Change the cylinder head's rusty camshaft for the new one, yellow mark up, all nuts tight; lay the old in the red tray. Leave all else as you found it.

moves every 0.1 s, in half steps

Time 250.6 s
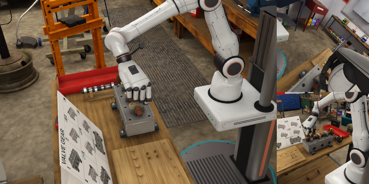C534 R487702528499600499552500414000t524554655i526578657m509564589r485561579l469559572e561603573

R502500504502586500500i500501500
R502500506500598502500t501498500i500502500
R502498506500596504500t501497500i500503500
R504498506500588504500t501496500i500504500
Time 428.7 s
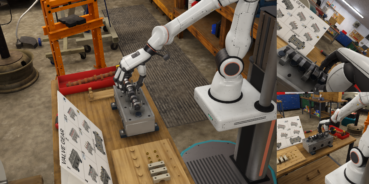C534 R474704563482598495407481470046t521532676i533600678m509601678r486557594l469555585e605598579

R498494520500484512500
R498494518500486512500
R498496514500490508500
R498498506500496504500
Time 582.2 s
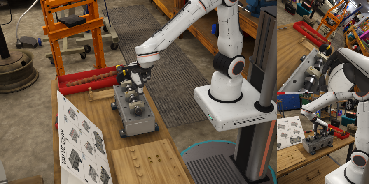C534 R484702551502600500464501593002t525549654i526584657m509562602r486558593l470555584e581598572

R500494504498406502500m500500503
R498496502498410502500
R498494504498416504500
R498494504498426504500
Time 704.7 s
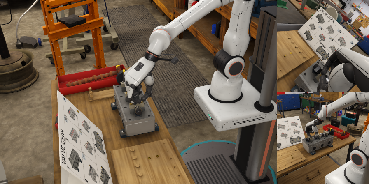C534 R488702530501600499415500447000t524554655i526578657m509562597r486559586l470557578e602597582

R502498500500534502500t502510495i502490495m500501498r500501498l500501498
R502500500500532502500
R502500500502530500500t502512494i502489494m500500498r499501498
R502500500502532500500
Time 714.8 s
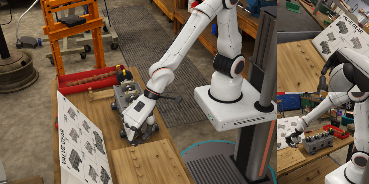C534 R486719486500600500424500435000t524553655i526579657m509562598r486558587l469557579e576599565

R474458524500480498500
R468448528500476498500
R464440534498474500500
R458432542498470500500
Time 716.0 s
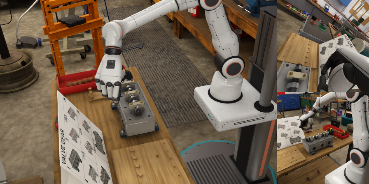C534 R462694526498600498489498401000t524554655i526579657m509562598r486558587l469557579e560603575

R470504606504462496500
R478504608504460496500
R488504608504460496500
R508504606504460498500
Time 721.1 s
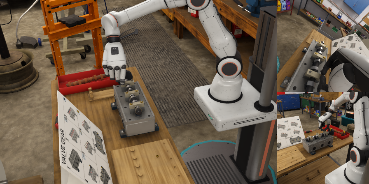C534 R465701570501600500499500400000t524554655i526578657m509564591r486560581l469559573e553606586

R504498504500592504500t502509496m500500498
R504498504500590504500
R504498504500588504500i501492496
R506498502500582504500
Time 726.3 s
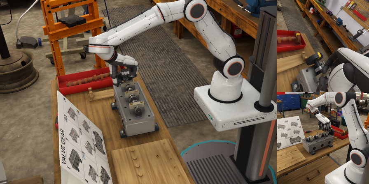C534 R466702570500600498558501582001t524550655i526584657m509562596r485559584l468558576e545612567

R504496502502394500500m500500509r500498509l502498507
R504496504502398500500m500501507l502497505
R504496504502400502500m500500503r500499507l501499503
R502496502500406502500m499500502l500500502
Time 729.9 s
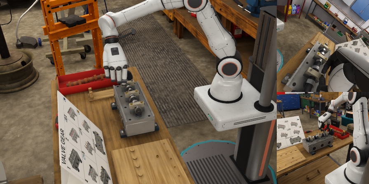C534 R465702570499600499520500402001t524550655i526584657m509561605r486557594l470555584e551608586

R502498500500506500500t500505500i500495500
R502498500500512500500i500495500
R502496502500520500500t500504500i501494500
R502498502500532500500t500499500i501494500
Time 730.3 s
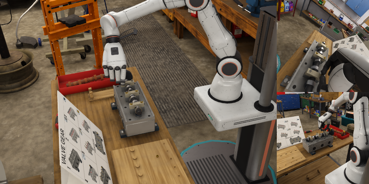C534 R464701570500600500508500400000t524554655i526579658m509561605r486557594l470555584e552607586

R502498500500544502500i500497499
R504498502500564502500t501503498i501497497m500500499r500500499l500500499
R504498504500580502500t501505497i500498497m500500497r500500497l500501498
R504498504500588502500t501506498i500497498m500500496r500500496l501501497
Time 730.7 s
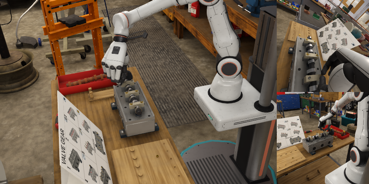C534 R464702571501600500458500409000t524553654i526578656m509561603r486557592l469556583e565602585

R504498504502588504500m500500496r500500496l501501497
R504498502502578504500t501506498i501495498m500500496r500501496l501501497
R504498500502570504500m500500496r500501496l500501497
R504498500502562504500t501507497i501494497m500500496l500501497
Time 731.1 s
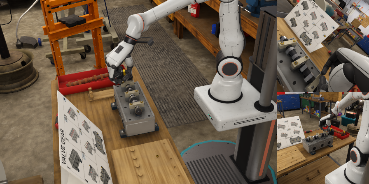C534 R465701571501600499415501447000t524553655i526578657m509562598r486558587l470557579e582598581

R504498500502552504500i501493497m500500496r500501497l500500497
R504498500502544502500t501508496m500501497r500501497
R504498498502540502500t501509496i501492496m500501497r500501497l500500498
R504500498502538502500
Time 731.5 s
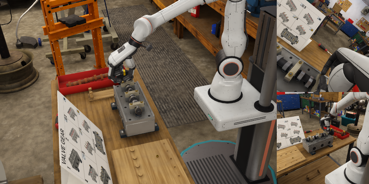C534 R465701571500600499402500478000t524554655i526578657m509563594r486559584l469558576e590597579

R504500498502536500500t502510495i502491495m500501497r500501497l500501498
R504500498502534500500
R502500498502534500500t502511495i502490495m500501497r499502498l501501498
R502500498502534500500
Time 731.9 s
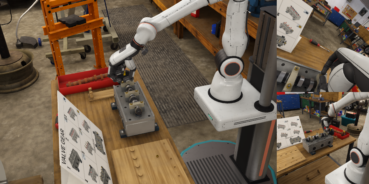C534 R465702572501600499400501505000t524554655i526578657m509564591r486560581l469559574e593597579

R502498498502536500500i502489494m500500498r499502498l500501499
R502498498502538500500
R502498498502544500500
R502500498502552500500
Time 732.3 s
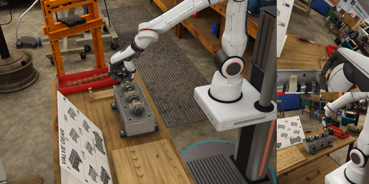C534 R466702572500600499407501536000t524554655i526578657m509564590r485561580l468560573e593597579

R502500498502558500500
R504500496502568500500
R504500496502578500500
R504500494502582498500
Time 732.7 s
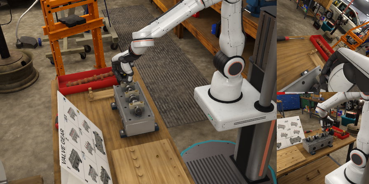C534 R466702571499600499439500579000t525554655i526579657m509564590r485561580l468560573e584597576

R502500494502584498500
R502502494502586498500
R502502494500590498500
R500502494500592496500
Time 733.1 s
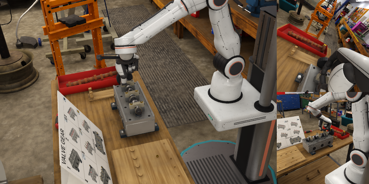C534 R467702571499600499501501600000t525555655i526579658m509564590r485561580l468560573e566601570

R500502494500594496500
R500502496500600498500
R500502496498602498500
R498500496498602498500
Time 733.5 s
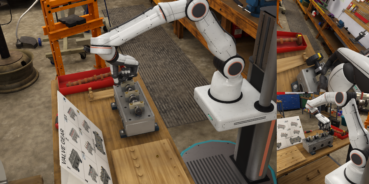C534 R466702570499600500570501572000t525555655i526579658m509564590r485561580l468560573e547611566

R498500498498602498500
R498500498498602500500
R498500498498602500500
R498500500498598500500
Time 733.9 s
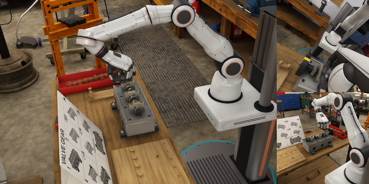C534 R466702569500600501600500502000t525555655i526579657m509564590r485561580l468560573e534619572

R498500500496592500500
R500500500496588500500
R500500502498582502500
R500500502498554502500
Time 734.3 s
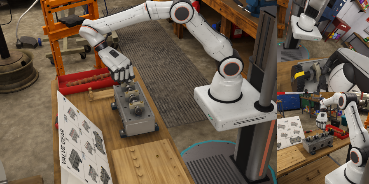C534 R465701569501600501582500443000t525554655i526579657m509564590r485561580l468560573e535618580

R502500500496520502500
hold
R502500500498500502500
hold
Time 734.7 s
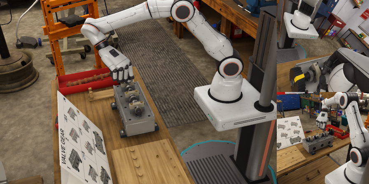C534 R465701569500600499579500439000t525554655i526579657m509564590r485561580l468560573e536617581

hold
R502500500500490502500t501508495i502491495l500500499
R502500500500476500500t500503498i500497498l501500500
R504500500500450500500t500499500i500501500l500500501
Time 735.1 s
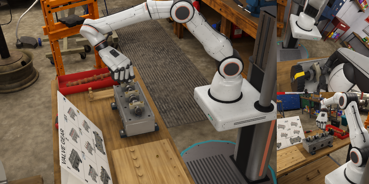C534 R465702569500600499584500446000t525554655i526578657m509564590r485561580l468560572e536618581

R504498500500426500500t500499500l500500501
R504498498502412500500t500498500i500502500
R504500498502406500500t500497500i500503500
R506500500502400498500t500496500i499505500l501500500
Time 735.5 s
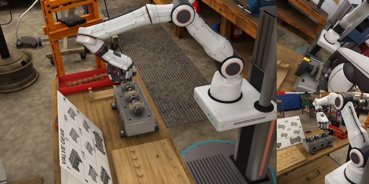C534 R466702569499600497599502515000t525552655i526581657m509564590r485561580l468560573e535619573

R506500502504396498500
R504498502504394500500m500499506r500500504l501500502
R504498502504394500500m500499508r501497508l502497507
R504498502502394500500i500499500m500500508r500498505l501498505
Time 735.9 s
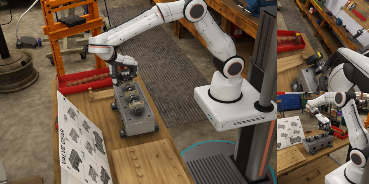C534 R466702570500600498566501575003t525549655i525585657m509562595r485560584l468559576e545612567

R504496502502394500500m500501506r500497508l501497507
R504494504502398502500m500501505r500497505l501498504
R502496504502402502500l501498504
R502496502502406502500i500500499m499500503r500500503l501500502
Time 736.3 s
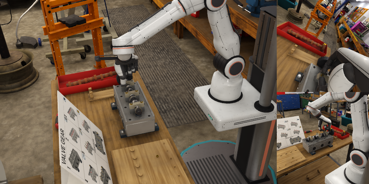C534 R467702570502600499485501599003t525549655i525584657m509563601r486556591l469555583e564602569

R502496504500408502500m499500503l501500502
R502494504498412504500r500501502
R500494506498412504500m500499502
R498494504500418504500m500499502
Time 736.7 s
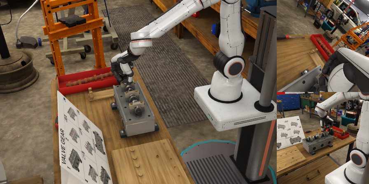C534 R466702571502600500427501568003t525549655i525584657m509562604r486557594l470555584e583597576

R498496504500426504500
R500496502498434502500
R500496502498442502500
R500496502498452504500
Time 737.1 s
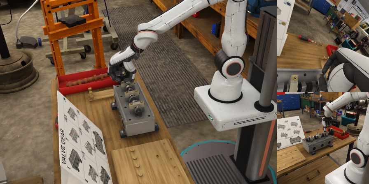C534 R466702571502600501404501527002t525549655i525584657m509562605r486557594l470555585e592597579

R500496502498458504500i501499500
R500498502498462502500
R500498502498464502500
R500498502498464502500i499500500
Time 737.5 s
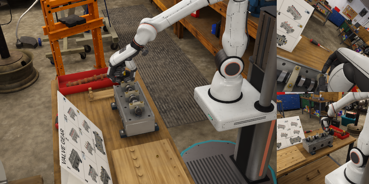C534 R466702571500600501400500498002t525549655i526584657m509562605r486557594l470555585e593597579

R498498502498466500500i499500500
R498498500498466500500
R500498500498462500500
R500498500498458500500
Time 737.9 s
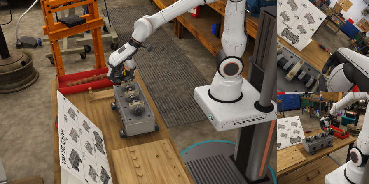C534 R465702571500600501405501470002t525549655i526584657m509562605r486557594l470555585e590597579

R498498500498456500500
R498498500498450500500
R500498502498444500500
R500498502496436500500
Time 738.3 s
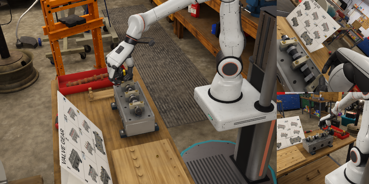C534 R465701571500600501424501435002t525549655i526584657m509562605r486557594l470555585e583597580

R500500500496426500500
R498500500498418498500
R498500500498412498500
R500500498498410498500
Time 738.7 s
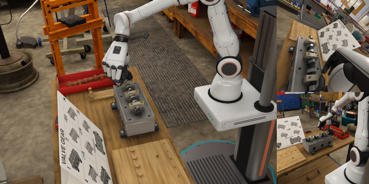C534 R464701570498600500477500403002t525549655i526584657m509562605r486557594l470555585e566601584

R502502498500406496500
R502502498500424496500i501500500
R500500498500462496500
R502498500500490496500
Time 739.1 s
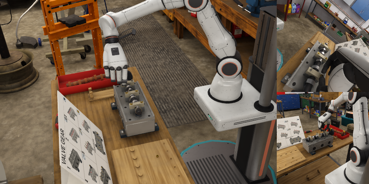C534 R464702570498600500521500402002t525549655i526584657m509562605r486557594l470555585e551607586

Ri499500500
hold
hold
R502498500500502500500t500502500i500498500
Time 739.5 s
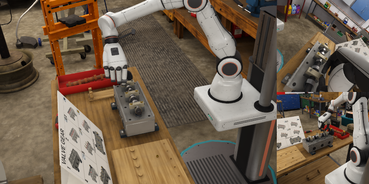C534 R465702570499600500520500402002t525549655i526584657m509562605r486557594l470555585e550608586

R502498500500506500500t499505500i500495500
R502498502500512500500
R502498502500520500500t500504500i501495500
R502498502500532500500t500499500i501494500
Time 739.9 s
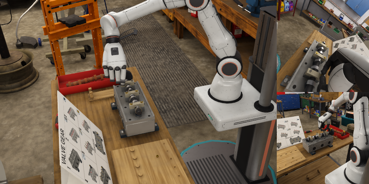C534 R464702570500600500508500400000t524553655i526579657m509562605r486557594l470555585e552607586

R502498502500544502500
R504498502500564502500t501501499i500498499
R504498504500582502500t501504498i500497497m500500498r500500498l500501498
R504498504500588502500m500500496r500500496l500501497
